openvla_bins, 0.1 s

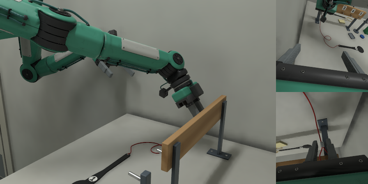R 208 91 878, 50 86 -9, 57 -25 79, 23. L -66 -72 1073, 59 67 -45, -66 8 -75, 110. Camera 1258, 1 -95 -30

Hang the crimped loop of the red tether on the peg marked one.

128 128 128 128 128 128 89 128 128 128 128 128 128 255
